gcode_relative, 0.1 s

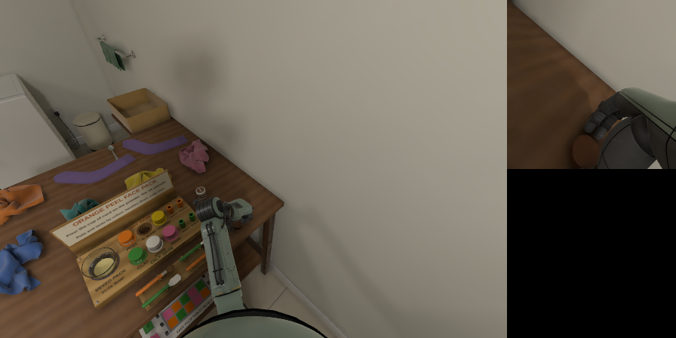R 619 64 19, 0 -1 -100, 75 -66 0, 57, tips 19 18 149, 31 94 150, 8 94 150, -13 49 80. Base. Head 0 44. Camera 112 0 814, 72 0 -70, 0 -100 0

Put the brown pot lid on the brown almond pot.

G91 G1 X0.0 Y0.0 Z0.0 A0.0 B0.0 C0.0 S47.7
M100 (thumb) 0.0 1.0 0.0
M100 (index) 0.0 -2.0 0.0
M100 (middle) 0.0 -2.0 0.0
